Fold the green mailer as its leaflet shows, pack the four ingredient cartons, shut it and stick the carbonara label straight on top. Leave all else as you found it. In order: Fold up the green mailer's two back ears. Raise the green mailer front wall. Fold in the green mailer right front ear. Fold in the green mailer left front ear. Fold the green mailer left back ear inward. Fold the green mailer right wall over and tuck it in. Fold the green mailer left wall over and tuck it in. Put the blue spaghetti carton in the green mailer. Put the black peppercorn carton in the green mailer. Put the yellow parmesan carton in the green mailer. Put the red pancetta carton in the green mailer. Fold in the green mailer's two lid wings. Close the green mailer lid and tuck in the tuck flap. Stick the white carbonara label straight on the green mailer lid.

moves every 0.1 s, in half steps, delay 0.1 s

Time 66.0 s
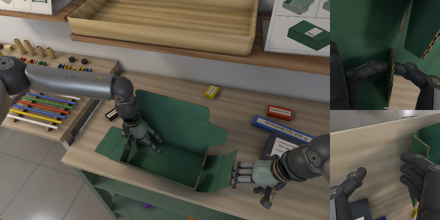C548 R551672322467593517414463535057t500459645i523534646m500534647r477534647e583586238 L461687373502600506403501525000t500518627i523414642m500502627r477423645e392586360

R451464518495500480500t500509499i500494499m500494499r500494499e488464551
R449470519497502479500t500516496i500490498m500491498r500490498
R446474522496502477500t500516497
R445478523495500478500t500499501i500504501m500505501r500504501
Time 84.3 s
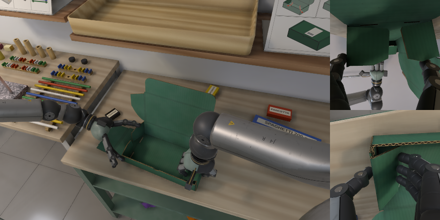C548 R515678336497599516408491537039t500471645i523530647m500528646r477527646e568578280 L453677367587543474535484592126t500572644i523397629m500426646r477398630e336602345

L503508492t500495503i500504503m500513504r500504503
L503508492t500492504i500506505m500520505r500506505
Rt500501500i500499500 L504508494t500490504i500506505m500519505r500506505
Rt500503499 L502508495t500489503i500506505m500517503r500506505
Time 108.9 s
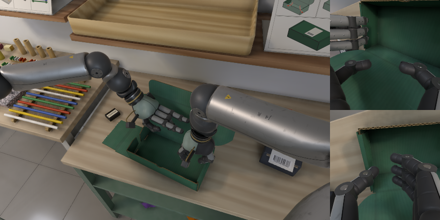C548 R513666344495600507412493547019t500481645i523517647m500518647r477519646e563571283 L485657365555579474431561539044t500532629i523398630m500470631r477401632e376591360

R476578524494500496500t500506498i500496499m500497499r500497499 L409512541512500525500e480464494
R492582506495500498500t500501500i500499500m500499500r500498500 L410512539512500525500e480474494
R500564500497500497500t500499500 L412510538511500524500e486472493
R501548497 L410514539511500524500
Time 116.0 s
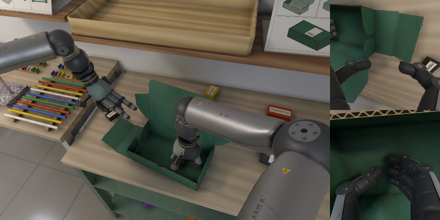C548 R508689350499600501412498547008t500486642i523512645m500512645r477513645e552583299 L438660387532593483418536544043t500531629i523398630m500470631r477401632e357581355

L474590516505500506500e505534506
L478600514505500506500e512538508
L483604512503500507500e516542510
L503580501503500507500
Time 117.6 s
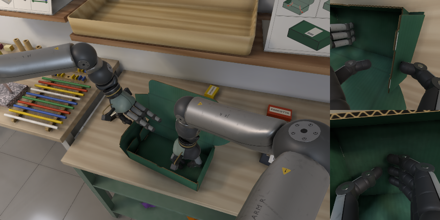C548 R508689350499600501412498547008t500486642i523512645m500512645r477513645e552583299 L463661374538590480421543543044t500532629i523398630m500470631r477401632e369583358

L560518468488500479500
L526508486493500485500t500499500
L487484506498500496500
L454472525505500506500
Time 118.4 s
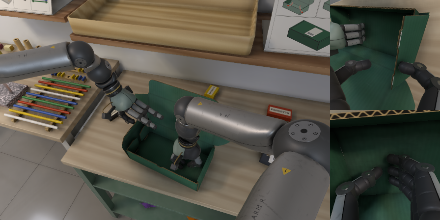C548 R508689350499600501412498547008t500486642i523512645m500512645r477513645e552584299 L462658375540589479422545542043t500531629i523398630m500470631r477401632e366582358

L423506544
L430500539
L438492533
L462490522e486488493
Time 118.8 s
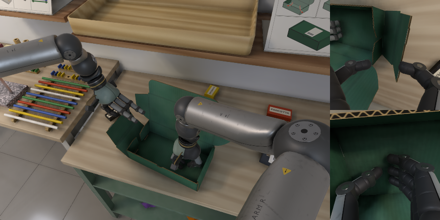C548 R508689350499600501412498547008t500486642i523512645m500512645r477513645e552584299 L445659384533593482418538544043t500531629i523398630m500470631r477401632e360580356

hold
hold
L504500498
hold
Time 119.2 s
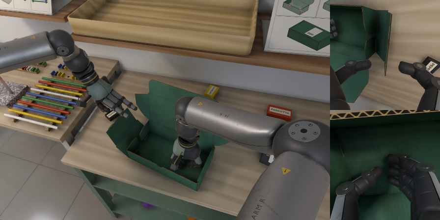C548 R508689350499600501412498547008t500486642i523512645m500512645r477513645e552583299 L439658387533593482418538544043t500531629i523398630m500470631r477401632e357579354

L500500500
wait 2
Lt500501500
Lt500503504i500501501m500497503r500498499
Lt500512511i500507506m500486511r500505503
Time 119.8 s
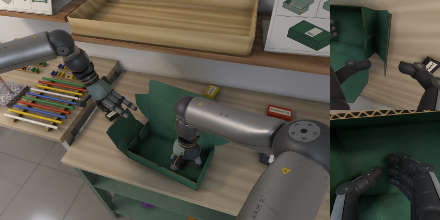C548 R508689350499600501412499547008t500486642i523512645m500512645r477513645e552583299 L439658387533593482418537544043t500531629i523398630m500470631r477401632e357579354

Lt500525517i500518512m500470516r500515510
Lt500537513i500525514m500462512r500523513
Lt500530508i500521511m500473506r500520511
Li500513506
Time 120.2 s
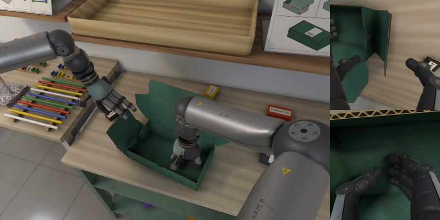C548 R508689350499600501412499547008t500486642i523512645m500512645r477513645e552583299 L439658387533593482418537544092t500552645i523413641m500443646r477413640e357579354

Lt500512499m500493500
Lt500506498
Lt500502498m500500499r500502500
L489500500t500497499i500504500m500506500r500505500
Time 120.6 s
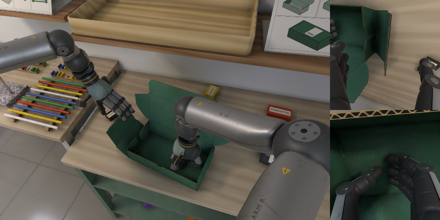C548 R508689350499600501412499547008t500486642i523512645m500512645r477513645e552583299 L439658387533593482418537544126t500574646i523426647m500426647r477425646e357579354

L473500499t500493500i500508500m500509500r500508500
L455498498t500491500i500510500m500510500r500510500
L443498500t500489500i500511500m500510500r500511500
L437502502i500511500m500510500r500511500
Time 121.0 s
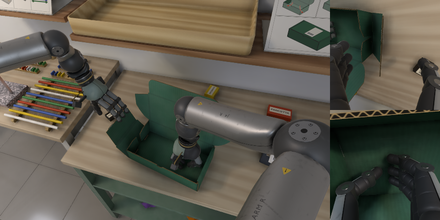C548 R508689350499600501412498547008t500486642i523512645m500512645r477513645e552583299 L432657387533593482418538544112t500567646i523435647m500437647r477435647e350579352

L437510502499500498500t500493500i500511500m500510500r500511500
L446524507t500494500i500511500m500510500r500511500
L457540511t500494500i500511500m500510500r500511500
L475552512t500493500i500511500m500510500r500512500
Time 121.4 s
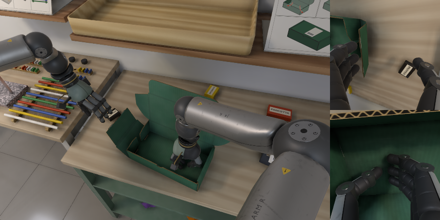C548 R508689350499600501412499547008t500486642i523512645m500512645r477513645e552584299 L420660388534592482419539544095t500559646i523447647m500447647r477447647e344581349

L492558506500500500500t500492499i500511500m500511500r500512500e504518505
L501554502t500491499i500511500m500511500r500512500
L506538499t500491500i500511500m500511500r500510500
L530516484503500501500t500490500i500505500m500505500r500505500
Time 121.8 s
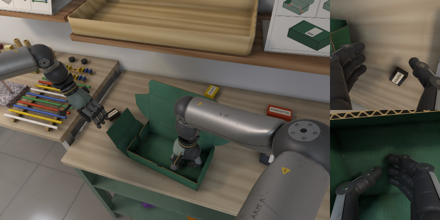C548 R508689350499600501412499547008t500486642i523512645m500512645r477513645e552583299 L417672389534592482419539544075t500552645i523459647m500459647r477460647e343585349

L564488467506500504500t500490500i500505500m500505500r500504500
L570472461509500509500t500490500
L557466470510500513500t500490500
L546468475513498514500t500496499i500504499m500504499r500504499
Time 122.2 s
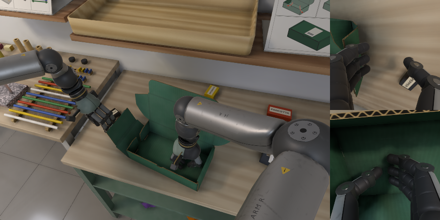C548 R508689350499600501412499547008t500486642i523512645m500512645r477513645e552583299 L427671384531594485418534545058t500542645i523466647m500466647r477466647e347585351

L544472476514498516500t500489498i500507499m500507499r500507499e543468513
L544478476511500515500t500499500i500499500m500499500r500499500
L546480475511500515500t500499500i500498500m500498500r500498500
L548484474513498514500m500496500e563468513
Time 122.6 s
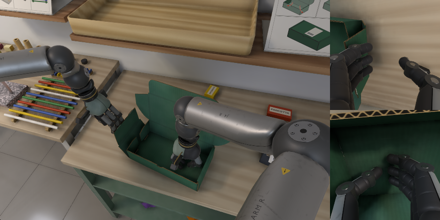C548 R508689350499600501412499547008t500486642i523512645m500512645r477513645e552584299 L437665378520598496414519547046t500534644i523470646m500470647r477470646e358578355

L548488474514498516500i500498500r500498500e570458510
L548496474511500515500i500498500e573456506
L546502475509500511500e573460502
L540508477509498509500e564474502
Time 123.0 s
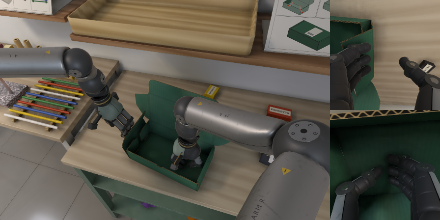C548 R508689350499600501412498547008t500486642i523512645m500512645r477513645e552584299 L446663374510599504413507548050t500535645i523468646m500467646r477467646e370571356

L535512480508498507500e556490503
L528512485506500504500
L521512488504500500500
L516512491503500497500
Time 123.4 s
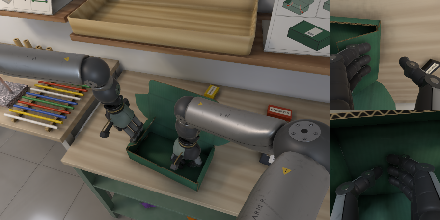C548 R508689350499600501412498547008t500486642i523512645m500512645r477513645e552583299 L453664370505599510412499547050t500535645i523468646m500467646r477467646e381567356

L515512493503500497500i500496501
L511508495504500498500
L507504497i500493501
Li500492502
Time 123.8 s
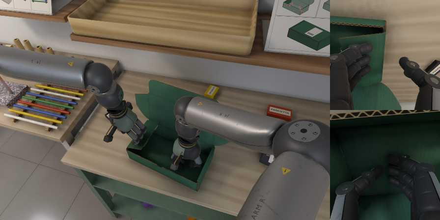C548 R508689350499600501412499547008t500486642i523512645m500512645r477513645e552583299 L456666368506599512412500547050t500535645i523472646m500467646r477467646e383569357

Li500491502
Li500490502
L504506498497500493500i500489502
L505514496492502482500
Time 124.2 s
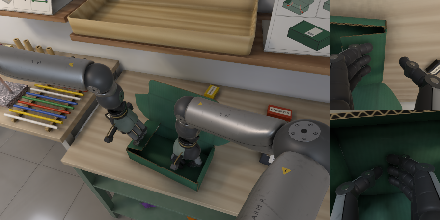C548 R508689350499600501412498547008t500486642i523512645m500512645r477513645e552583299 L456667368506599512412500548050t500535645i523471646m500467646r477467646e383569357

L505518496487504477500i500490501
L502520495487504475500i500495501
L499526498487504477500t500499500i500501500m500501500
L496534502490504483500t500494499i500506499m500503500r500503500
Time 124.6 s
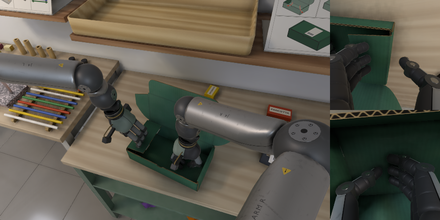C548 R508689350499600501412498547008t500486642i523512645m500512645r477513645e552583299 L457670367521598504414517549050t500535645i523463647m500467646r477467646e373575357

L498538501497502493500t500487497i500510498m500506499r500506499
L502538499505498506500t500481495i500514497m500510498r500510498e525510506
L507538497510496517500t500487497i500510499m500507499r500507499e557496509
L509538496513496525500t500498500i500503500m500501500r500501500
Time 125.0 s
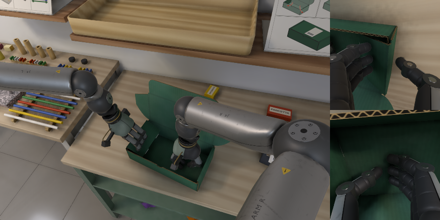C548 R508689350499600501412499547008t500486642i523512645m500512645r477513645e552583299 L457677367527596501416523549035t500525643i523470646m500472646r477472645e369580358

L511538495515496528500t500509504i500499502m500498502r500498502
L511538495514496526500t500511504i500499502
L509530496511496519500t500510503m500499501r500499501
L504520498507498510500t500502501i500499501
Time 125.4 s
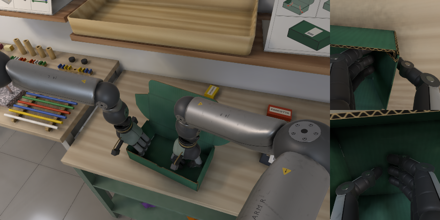C548 R508689350499600501412498547008t500486642i523512645m500512645r477513645e552583299 L459685366508599511412502548035t500526644i523472646m500473647r477473646e387580359

L498510501t500495500r500504500
L493502503501500502500t500494500r500505500
Lt500494500i500500499r500501500
Lt500494500
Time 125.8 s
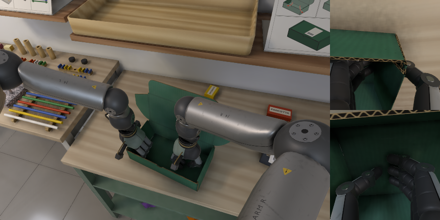C548 R508689350499600501412498547008t500486642i523512645m500512645r477513645e552583299 L459687366504599514412496547036t500526645i523471647m500472647r477474647e392581359

Lt500494500m500501500r500500499
Lt500494500
L497500503499500498500t500494498i500505499m500505499r500506499
L497500503498500496500t500485494i500510498m500511498r500512498
